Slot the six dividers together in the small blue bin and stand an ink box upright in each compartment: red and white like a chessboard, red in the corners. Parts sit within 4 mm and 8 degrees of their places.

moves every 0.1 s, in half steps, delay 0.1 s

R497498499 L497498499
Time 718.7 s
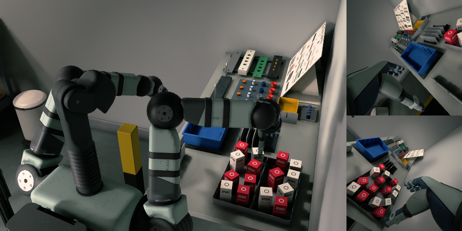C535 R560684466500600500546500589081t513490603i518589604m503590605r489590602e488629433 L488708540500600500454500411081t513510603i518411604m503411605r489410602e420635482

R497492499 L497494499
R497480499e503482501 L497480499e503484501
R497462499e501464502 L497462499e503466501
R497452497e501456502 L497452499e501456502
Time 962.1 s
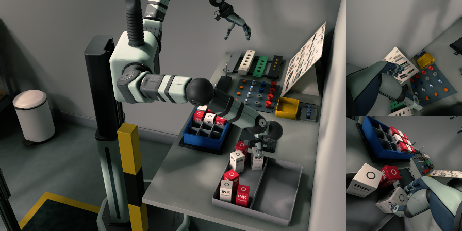C535 R572748528500600500501500600023t513515604i513564606m506537562r492534555e513664509 L565682650500600500401500511081t513510603i518411604m503411605r489410602e487622695

hold
Rt503533489i504468488m500500497
Rt503529491i503471490m500500497r500500498
Rt503524493i502475492r500500498
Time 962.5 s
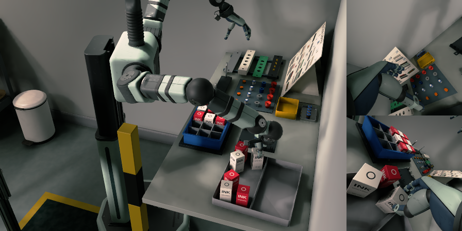C535 R572748528500600500501500600021t512516604i514562605m506537559r492534552e513664509 L565682650500600500401500511081t513510603i518411604m503411605r489410602e487622695

Rt502518496i502481496m500500497r500500498
R498494501t502513497i503486497r500500498
R498474501t501510498i502490498m500500498r500500498
R498448501t500507499i501492499m500500498
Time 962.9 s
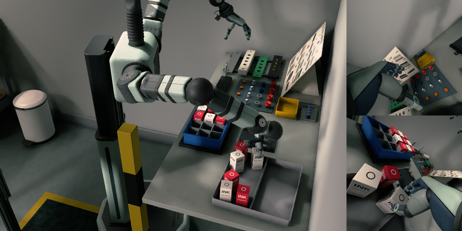C535 R572748528500600500501500600021t513516605i512563605m506537556r492534550e513664509 L565682650500600500401500511081t513510603i518411604m503411605r489410602e487622695

R496420501r500501499
R494400502t500512498i501488498
R491392505500496500500t501518496i502482496
R482398514500490500500t501519496r499501499
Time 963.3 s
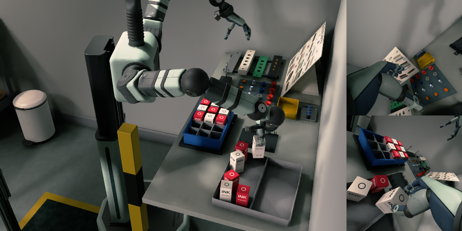C535 R572730528500600500501500600022t513515605i512563605m506537554r492535548e509655509 L565682650500600500401500511081t513510603i518411604m503411605r489410602e487622695

R462434533500478500500m500501499
R443472552500468500500t501517496i502483496
R434492561498462501500t501516497i502484497r500501499
R434498561498460501500i502485497e490470522
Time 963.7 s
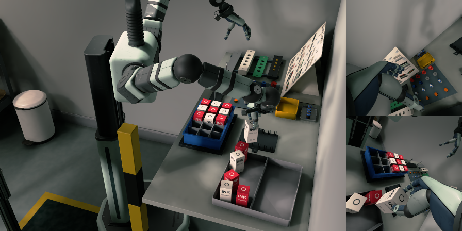C535 R564718536500600500483500599022t512515604i512562605m506538553r491536547e504644511 L565682650500600500401500511081t513510603i518411604m503411605r489410602e487622695

R434500561500460500500t501515497e495474523
R432500562501462502500t501514497i502486497
R431500560501462502500t501513498i501487498
R433502559500460500500
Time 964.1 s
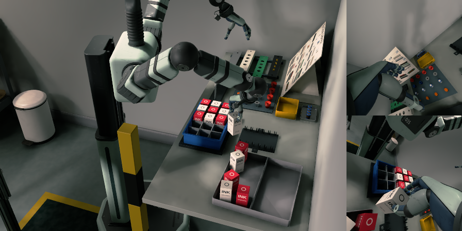C535 R550719550500600500455500589022t512515604i513563606m506538553r491536547e501636517 L565682650500600500401500511081t513510603i518411604m503411605r489410602e487622695

R433502559500460500500
R434500561500462500500t501512498i502488498
R433500559500462500500t501510498i502490498
R433500559501460502500t501508499i502492499
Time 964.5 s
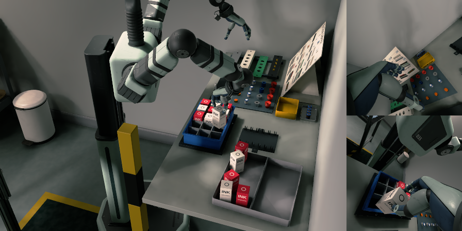C535 R538719561500600500434500575023t513515605i512563606m506538553r491536547e500630526 L565682650500600500401499511081t513510603i518411604m503411605r489410602e487622695

R433500559501462502500t501507499m500499501r500499501
R433502559500462500500t501510498i501491498
R434508557500462500500t501512498i501489498r500500501
R439518553500464500500t501513498i501488498e508498550
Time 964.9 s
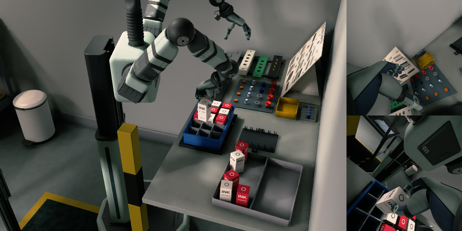C535 R522720576500600500413500550022t513515604i513563606m506537554r491536548e499625538 L565682650500600500401500511081t513510603i518411604m503411605r489410602e487622695

R460536534500478500500t501517496i501483496m500501499r500501500e520512538
R483550512501492502500t501519496i501481495r500500499
R496540499t501518496
R499524496502500499500t501517496i503483496
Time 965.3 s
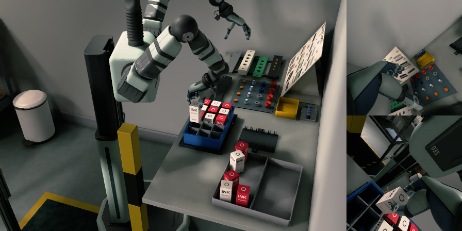C535 R516728583499600499407500537022t513516604i511563605m506538553r491536547e503626547 L565682650500600500401500511081t513510603i518411604m503411605r489410602e487623695

Rt501515497i503485497
R496502499t501514497i503486497
hold
Ri501485497
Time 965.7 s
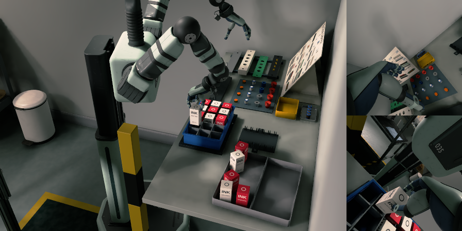C535 R516730583500600500407500537022t513516604i513563606m506538553r491536547e504628548 L565682650500600500401500511081t513510603i518411604m503411605r489410602e487623695

R499498498t501517497i501484497
Rt501518496i502483496
Rt501517496i502483496
R499498496t501515497i502484496
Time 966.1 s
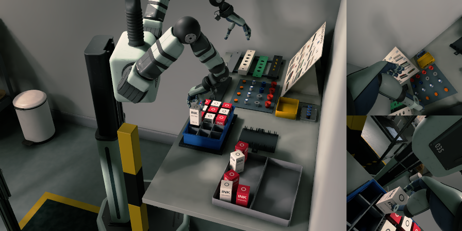C535 R516730583500600500407500537022t513516604i513563606m506538553r491536547e504628548 L566682650500600500401500511081t513510603i518411604m503411605r489410602e487623695

Ri501485497
Rt501514497i502486497
hold
Ri502486497
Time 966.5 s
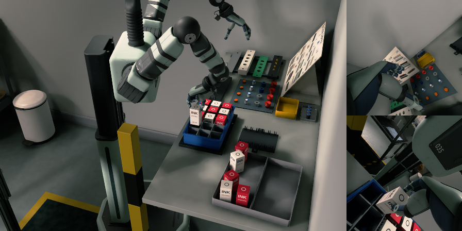C535 R516730582500600500407500537022t513516604i513563606m506538553r491536547e504628547 L565682650500600500401500511081t513510603i518411604m503411605r489410602e487623695

R497502499498498501500
R498506501t501516497i501484497
R501508502499496503500i501484496
R500510500
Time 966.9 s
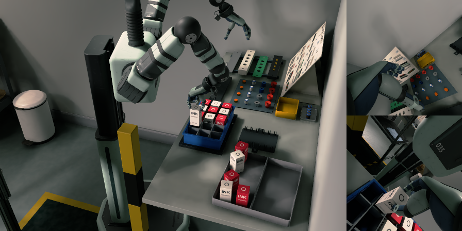C535 R516731582500600499407500536022t513515604i513563606m506538553r491536547e505628548 L565682650500600500401500511081t513510603i518411604m503411605r489410602e487623695

R497510499
R497510499t501515497i502485497
R497510499i502486497
R497506499
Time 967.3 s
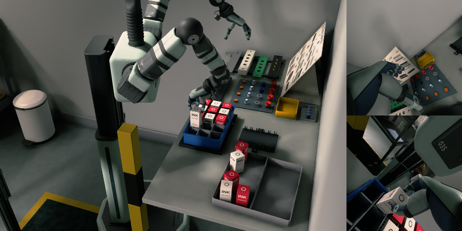C535 R516734583499600499406499535022t513515604i512562605m506538553r491536547e507630550 L565682650500600500401500511081t513510603i518411604m503411605r489410602e487623695

hold
hold
hold
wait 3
R496516499
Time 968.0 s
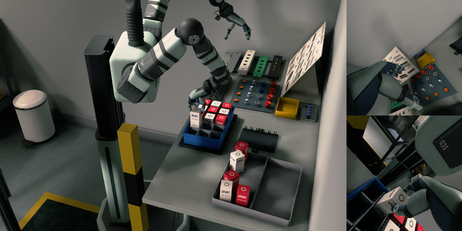C535 R516734583499600499406499535022t513515604i512562605m506538553r491536547e507631550 L565682650500600500401500511081t513510603i518411604m503411605r489410602e487623695

R496534499
R496542499
R497540499
R497534499
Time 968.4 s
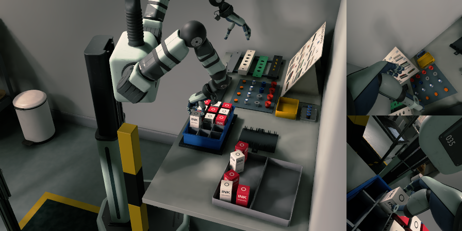C535 R516740583499600499406499535022t513515604i512562605m506538553r491536547e511634552 L565682650500600500401500511081t513510603i518411604m503411605r489410602e487623695

R496524499
R496518499
R497516499
R497510499
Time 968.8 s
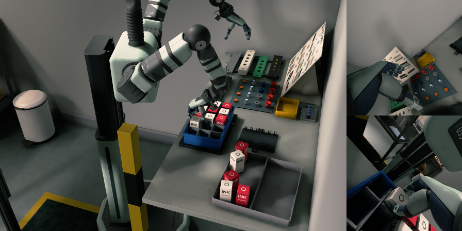C535 R516747583499600499406499535022t513515604i512562605m506538553r491536547e514638554 L565682650500600500401500511081t513510603i518411604m503411605r489410602e487623695

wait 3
Rt500508499i501492499
Rt500501500i500500501
Rt500499500i500501500
hold
Rt500499500i500500499
Rt500499500i500501500
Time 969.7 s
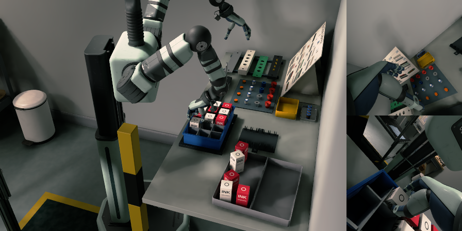C535 R516748583499600499406499535025t513513605i512564606m506538553r491536547e514639554 L565682650500600500401500511081t513510603i518411604m503411605r489410602e487623695

Rt500498500i500502500
hold
Rt500499500
Rt500501500m500499504r500499504
R499488498t500501500m500500505
R497468499m500500505r500500505
R500454494500502500500m500500505r500499505
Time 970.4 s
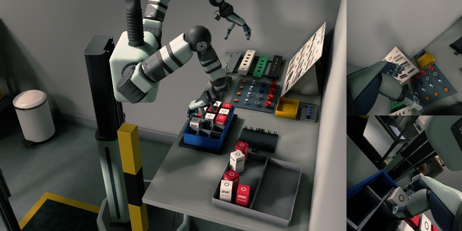C535 R516748583499600499406499535027t513512605i512566605m506537555r491535548e514638554 L565682650500600500401500511081t513510603i518411604m503411605r489410602e487623695

R507448481500506500500m500499504
R521458462500514500500m500499504r500499503
R537476438500524500500
R548492421499530498500
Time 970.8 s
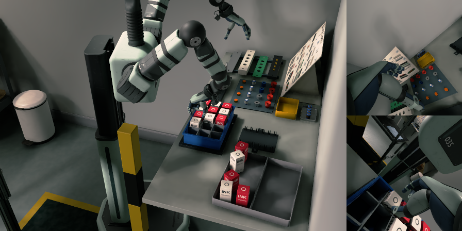C535 R518737579499600499408499540026t513513605i512566605m506537561r491534554e509632548 L565682650500600500401500511081t513510603i518411604m503411605r489410602e487623695

R552500414499532498500
R552500414500532500500
R550500415502532499500
R551500416501532497500
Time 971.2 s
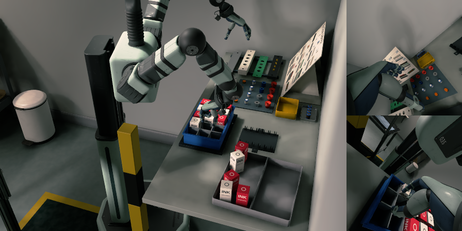C535 R529737561499600499420499560026t513513605i512566605m506537562r491534555e508634535 L566682650500600500401500511081t513510603i518411604m503411605r489410602e487623695

R553500416499532498500
R552498414499532498500
R552500414499534498500
R551502418500532500500
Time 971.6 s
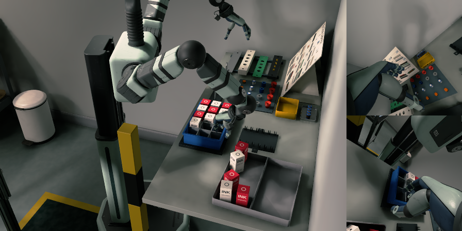C535 R540737543500600500437500577026t513513605i512566605m506537562r491534555e507639522 L565682650500600500401500511081t513510603i518411604m503411605r489410602e487623695

R549504423500530500500
R539510439499524498500
R523520461499516498500
R509520482
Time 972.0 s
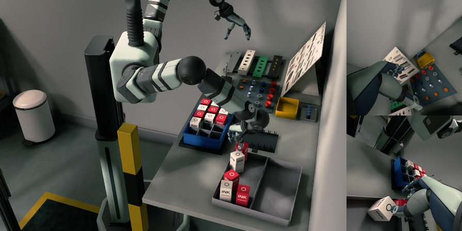C535 R550738526500600500455500589026t513513605i512566605m506537562r491534555e507647512 L565682650500600500401500511081t513510603i518411604m503411605r489410602e487623695

R503510495
hold
hold
hold
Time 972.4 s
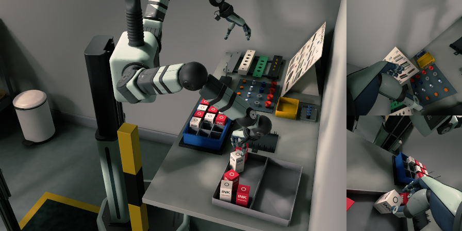C535 R552741523500600500458500591026t513513605i512566605m506537562r491534555e508651511 L565682650500600500401500511081t513510603i518411604m503411605r489410602e487623695

R496498501500502500500
R496500501t500498500i501501500
R499512503t500497500i501503500
R499526503
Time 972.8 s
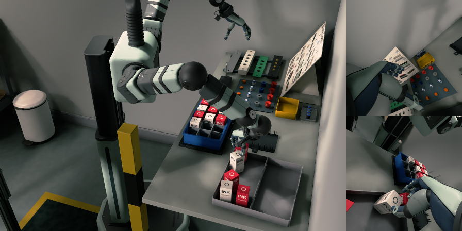C535 R552741524500600500458500591027t513512605i513567605m506537562r491534555e508650510 L565682650500600500401500511081t513510603i518411604m503411605r489410602e487623695

R499532503i500502500
R498528501
R498516501
hold
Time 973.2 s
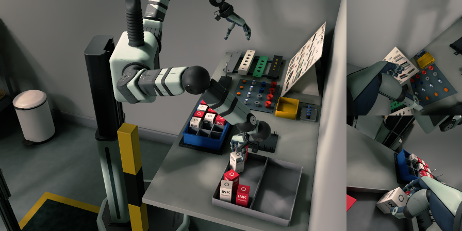C535 R552748524500600500458500591030t513510605i513569605m506537562r491534555e510654511 L566682650500600500401500511081t513510603i518411604m503411605r489410602e487623695

hold
hold
hold
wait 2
R499498503
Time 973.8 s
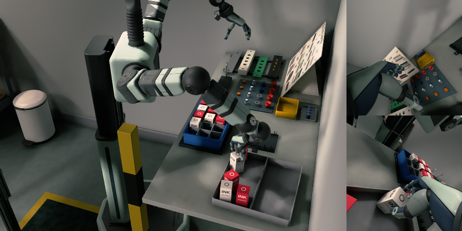C535 R552748524500600500458500591031t513510605i513569605m506537562r491534555e510655511 L565682650500600500401500511081t513510603i518411604m503411605r489410602e487623695

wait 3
Rt500504500i500497500
Rt500505500i500495500
Rt500505500
Rt500505500i500495500
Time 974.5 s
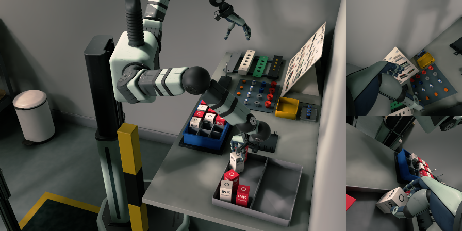C535 R552748524500600500458500591029t513511605i513568605m506537562r491534555e510655511 L565682650500600500401500511081t513510603i518411604m503411605r489410602e487623695

Rt500501500i500498500
Rt501516497i502484497m500500499r500500499
Rt503531490i504469489m500500497r500500498
Rt504538485i505463484
Rt503534488i504467487m500500497r500500498
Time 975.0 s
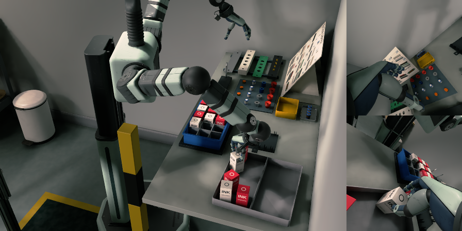C535 R552748524500600500458500591021t513516604i513563605m506537561r491534554e510655511 L565682650500600500401500511081t513510603i518411604m503411605r489410602e487623695

Rt503531489i504469488m500500497r500500498
Rt503526492i503474491r500500498
Rt502520495i502480495m500500497r500500498
Rt501515497i503485497r500500498
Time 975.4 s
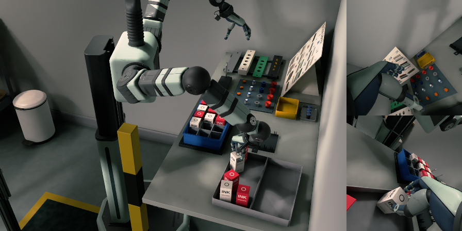C535 R552748524500600500458500591021t513516604i512562605m506537557r491534552e510655511 L565682650500600500401500511081t513510603i518411604m503411605r489410602e487623695

Rt500511498i501488498m500500497r500500498
R498486501t500508499i501491499r500501498
R498464501t500506499i500493499m500501498r500501498
R498434501t500508499i500492499
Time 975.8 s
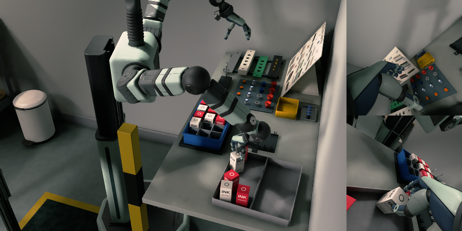C535 R552747524500600500458500591022t513515605i513563605m506537554r491534549e510654511 L565682650500600500401500511081t513510603i518411604m503411605r489410602e487623695

R496410501t501512498i501489498r500501499
R496396506500498500500t501515497i502486497r500501499
R494392513500494500500i502485497
R488414533498486501500t501516497i502484497m500500499
